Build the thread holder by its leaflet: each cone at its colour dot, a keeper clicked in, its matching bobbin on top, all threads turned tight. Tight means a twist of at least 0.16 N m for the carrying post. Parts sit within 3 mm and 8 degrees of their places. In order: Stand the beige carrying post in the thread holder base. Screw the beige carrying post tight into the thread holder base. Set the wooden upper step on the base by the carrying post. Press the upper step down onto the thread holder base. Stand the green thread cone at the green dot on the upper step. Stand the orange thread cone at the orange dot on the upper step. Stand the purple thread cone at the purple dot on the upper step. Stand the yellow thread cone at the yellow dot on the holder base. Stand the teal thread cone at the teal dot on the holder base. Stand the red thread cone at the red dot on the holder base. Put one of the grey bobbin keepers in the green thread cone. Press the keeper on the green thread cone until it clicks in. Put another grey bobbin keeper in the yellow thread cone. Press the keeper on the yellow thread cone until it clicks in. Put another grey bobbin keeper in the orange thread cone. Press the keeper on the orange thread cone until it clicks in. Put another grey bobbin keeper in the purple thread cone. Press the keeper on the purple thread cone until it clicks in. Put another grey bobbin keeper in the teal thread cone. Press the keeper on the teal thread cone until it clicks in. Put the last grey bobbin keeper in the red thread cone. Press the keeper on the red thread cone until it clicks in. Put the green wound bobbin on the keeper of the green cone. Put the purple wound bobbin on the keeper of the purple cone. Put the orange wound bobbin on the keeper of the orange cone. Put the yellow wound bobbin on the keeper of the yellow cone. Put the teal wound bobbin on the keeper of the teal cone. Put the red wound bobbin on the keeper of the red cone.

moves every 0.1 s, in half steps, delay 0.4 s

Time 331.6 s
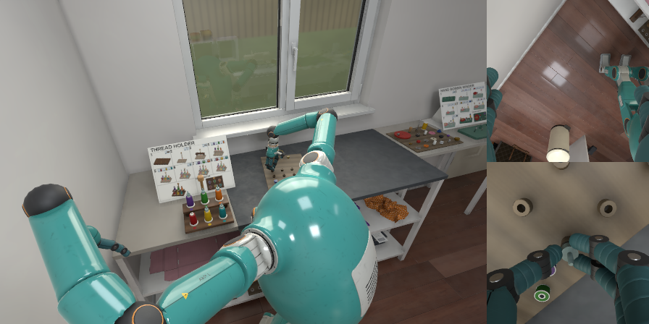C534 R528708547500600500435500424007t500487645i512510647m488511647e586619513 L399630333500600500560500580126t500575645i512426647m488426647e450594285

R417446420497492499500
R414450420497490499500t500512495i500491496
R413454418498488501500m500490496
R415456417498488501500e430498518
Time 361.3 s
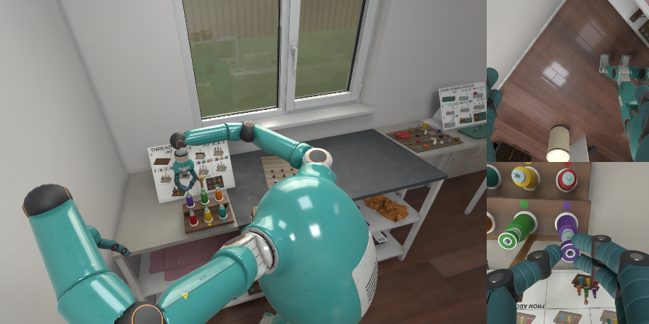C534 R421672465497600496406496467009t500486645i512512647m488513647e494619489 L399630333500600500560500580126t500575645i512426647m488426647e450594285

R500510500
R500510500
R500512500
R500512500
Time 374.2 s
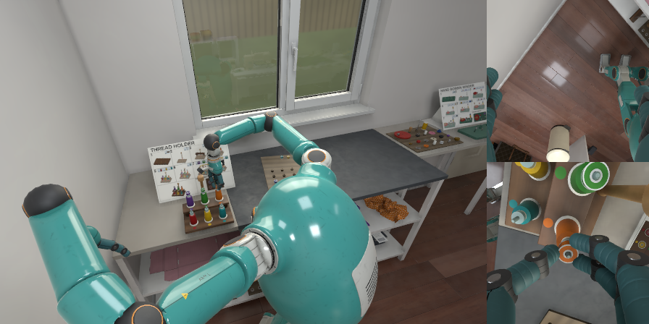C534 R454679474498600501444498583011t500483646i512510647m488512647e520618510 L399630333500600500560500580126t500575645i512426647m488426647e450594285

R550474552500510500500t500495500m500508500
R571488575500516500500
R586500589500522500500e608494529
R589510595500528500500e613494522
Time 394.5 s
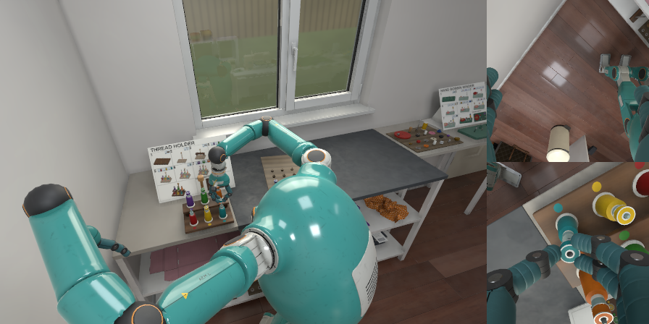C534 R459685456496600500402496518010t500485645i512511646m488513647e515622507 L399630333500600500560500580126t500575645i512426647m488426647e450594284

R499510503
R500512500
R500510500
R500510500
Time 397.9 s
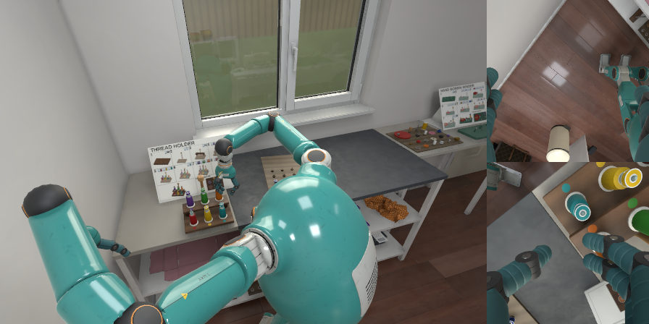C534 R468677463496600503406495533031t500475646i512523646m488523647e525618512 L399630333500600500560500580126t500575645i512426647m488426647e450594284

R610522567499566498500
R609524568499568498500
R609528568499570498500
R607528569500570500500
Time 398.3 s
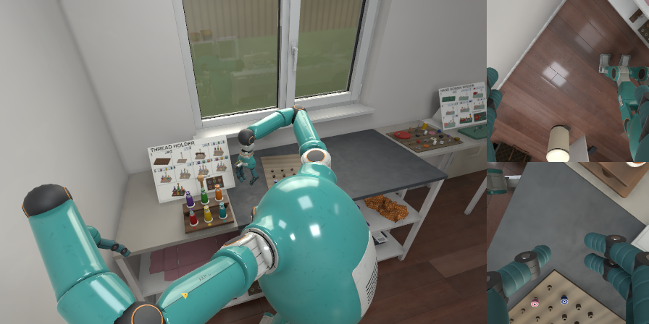C534 R492676478497600504427495568032t500475646i512524646m488524647e556614518 L399630333500600500560500580126t500575645i512426647m488426647e450594284

R606528567500568500500
R609530568500566500500
R609532568500564500500e579478424
R606534567500562500500e562482431
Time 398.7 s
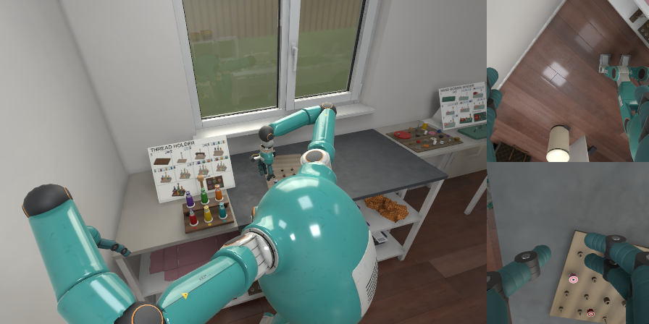C534 R516681492499600504470496595032t500475646i512524646m488524647e587611510 L399630333500600500560500580126t500575645i512426647m488426647e450594284

R604536568500556500500e546484443
R605540565500550500500e531486453
R601544563500542500500e519490469
R591548557500536500500e508494486
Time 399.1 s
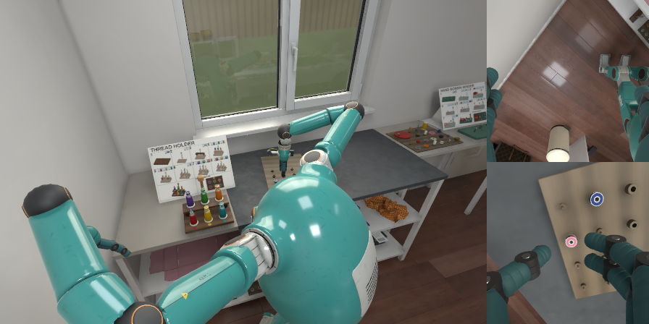C534 R540688507501600503519497598032t500475646i512524646m488524647e609606494 L399630333500600500560500580126t500575645i512426647m488426647e450594284

R566546541502524499500e502500499
R540540523502514499500
R517524511
hold
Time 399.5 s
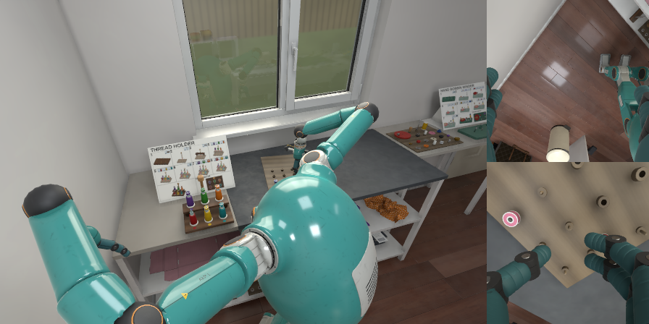C534 R562697521501600502555498584032t500475646i512524646m488524647e616603484 L399630333500600500560500580126t500575645i512426647m488426647e450594284

hold
hold
hold
R497510504
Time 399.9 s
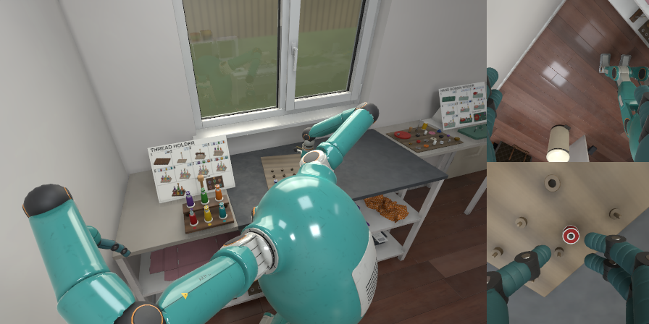C534 R572705527501600502565498576032t500475646i512524646m488524647e616603485 L399630334500600500560500580126t500575645i512426647m488426647e450594284

R497520506
R497526506
R497528504
R501528502
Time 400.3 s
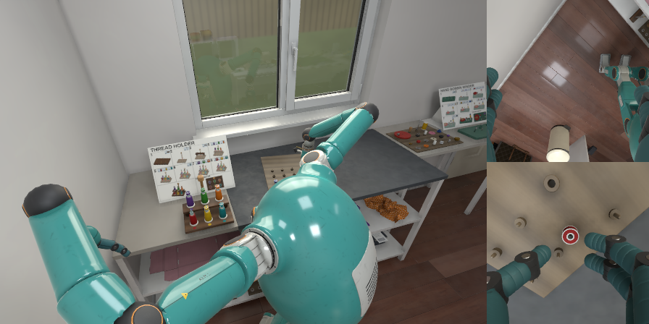C534 R572705527501600502565497576032t500475646i512524646m488524647e616603485 L399630333500600500560500580126t500575645i512426647m488426647e450594284

R500522500
R500512500
hold
hold
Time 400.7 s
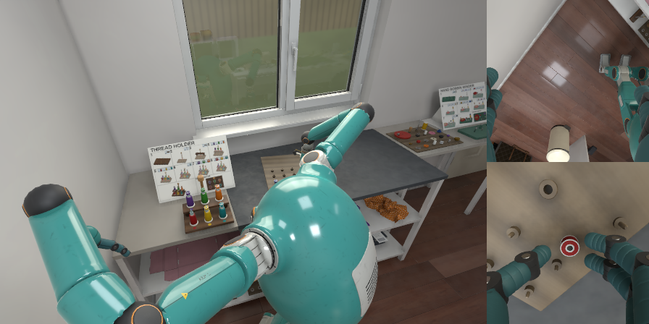C534 R571711528501600502565497576032t500475646i512524646m488524647e614605488 L399630333500600500560500580126t500575645i512426647m488426647e450594284

R500502500t500505500i500496500m500496500
Ri500495500m500495500
Rt500506500m500495500
Rt500506500i500495500m500495500
Rt500506500i500495500m500495500
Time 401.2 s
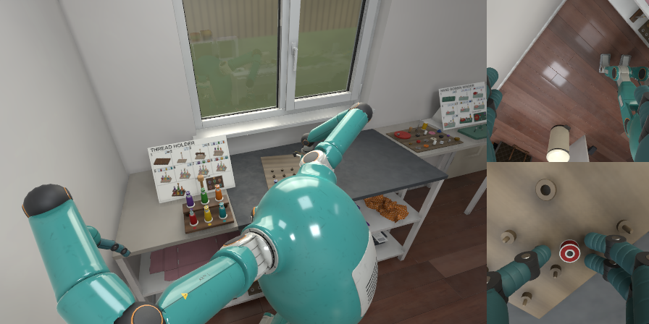C534 R572713528501600502565497576032t500475646i512524646m488524647e612605490 L399630333500600500560500580126t500575645i512426647m488426647e450594284

Rt500506499i500495500m500495500
Rt500506499i500495500m500495500
Rt500506500i500495500m500495500
Rt500503500i500495500m500495500
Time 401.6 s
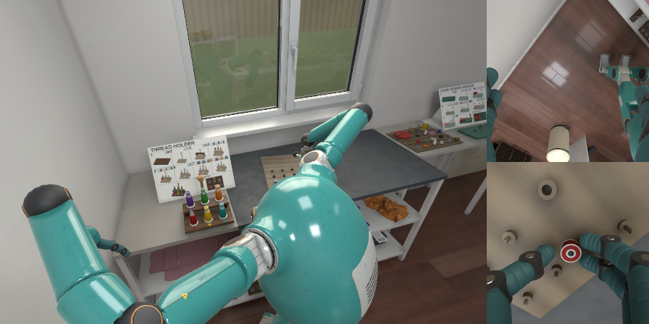C534 R571713528501600502565498576024t500478646i512519646m488519647e612605490 L399630333500600500560500580126t500575645i512426647m488426647e450594284

Rt500502499i500499499m500498499
Rt500505497i500497498m500497498
Rt500509496i500495497m500495497
R500498500i500494498m500494498
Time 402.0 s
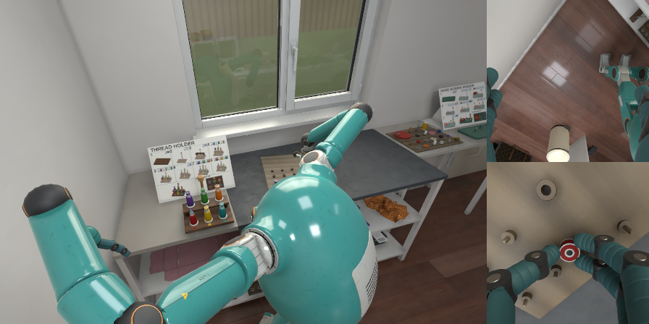C534 R571713528501600502565498576012t500484646i512513647m488513647e612605490 L399630333500600500560500580126t500575645i512426647m488426647e450594284

R497482499
R491464496500498500500
R464448481500492500500m500494498
R435442465500486500500
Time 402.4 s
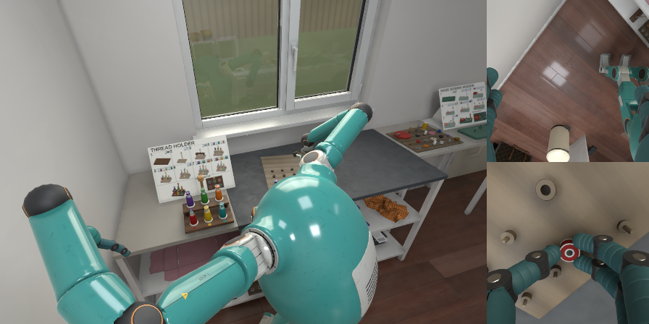C534 R571713528501600502565497576010t500485645i512513646m488512646e612605490 L399630333500600500560500580126t500575645i512426647m488426647e450594284

R413444454500480500500e498506508
R400448448497474499500e487516526
R396452444497468499500
R394458440500466500500
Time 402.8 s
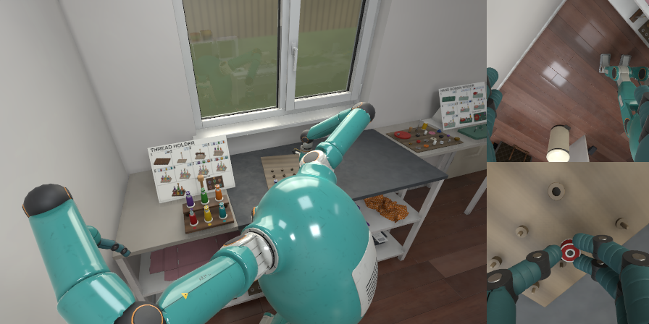C534 R570708528501600502564497577009t500486645i512513646m488512647e614604487 L399630333500600500560500580126t500575645i512426647m488426647e450594284

R392458441501464502500
R392460441498460501500
R393462443498458501500
R392464441500458500500
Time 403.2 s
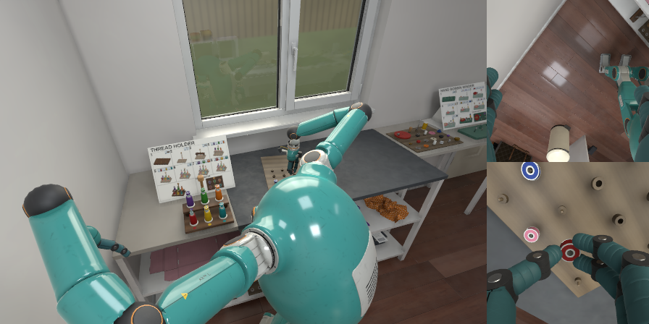C534 R548695516501600502547498588009t500486645i512513646m488512647e611606492 L399630333500600499560500580126t500575645i512426647m488426647e450594284

R392466441500456500500
R390466442498454501500e379510549
R390466442500452500500e370504538
R391466439500452500500
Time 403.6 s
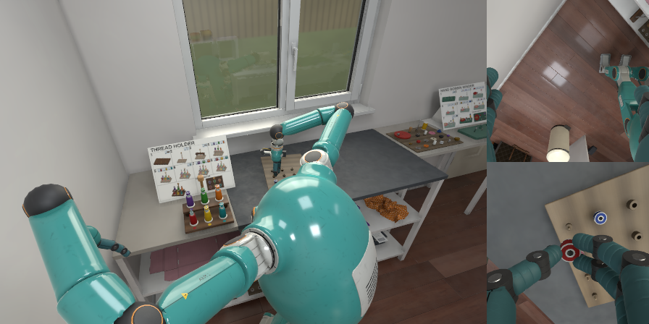C534 R525686503500600503520497598009t500486645i512513646m488512647e597610505 L399630333500600499560500580126t500575645i512426647m488426647e450594284

R391468439499454503500
R390470442499454503500
R390474442500454500500
R391476439500454500500
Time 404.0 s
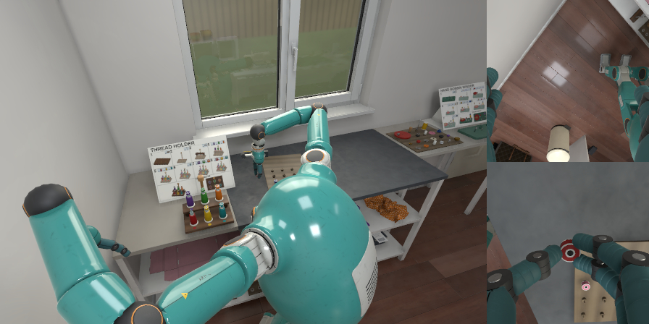C534 R501678491500600503486497599009t500486645i512513646m488512647e570613516 L399630333500600499560500580126t500575645i512426647m488426647e450594284

R388478439501456502500e378494462
R388482439501458502500
R388488439499462503500
R388498439499464503500
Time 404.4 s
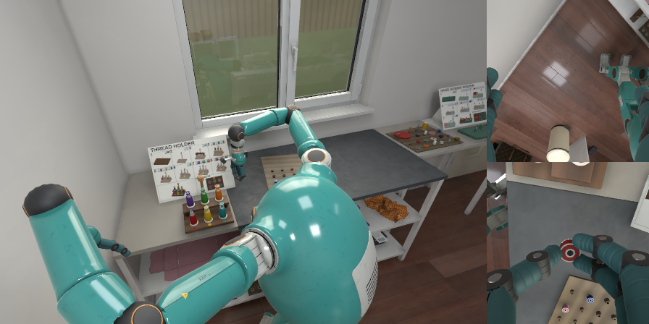C534 R477672478499600502453497588009t500486645i512513646m488512647e541614516 L399630333500600499560500580126t500575645i512426647m488426647e450594284

R389510440501466502500
R393524443502468503500
R407548451500474504500e426526433
R426568461499480503500e444534444
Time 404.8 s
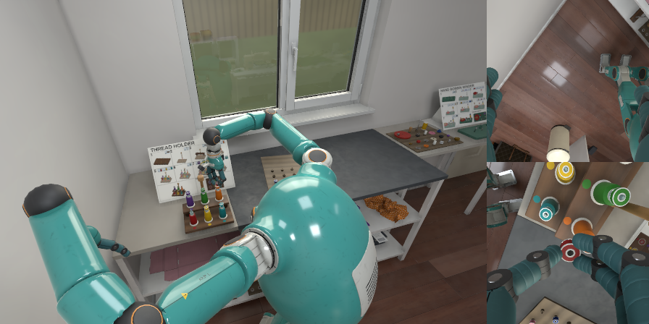C534 R453668464498600501428497569009t500486645i512512646m488512647e515614506 L399630333500600499560500580126t500575645i512426647m488426647e450594284

R456568479501486502500
R482556492501492502500
R496532500499496503500
hold
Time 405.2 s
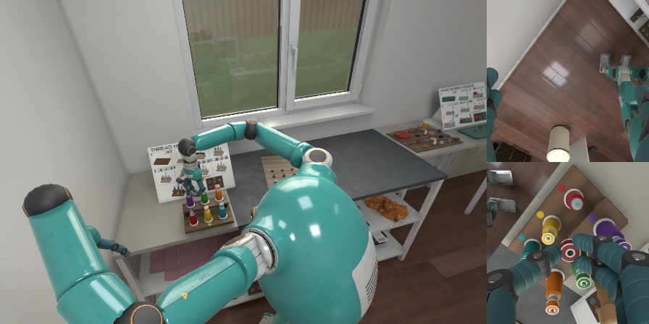C534 R430673452497600501413497550009t500486645i512512646m488512647e495618490 L399630333500600499560500580126t500575645i512426647m488426647e450594284

hold
hold
R500502500
R502504499504500503500
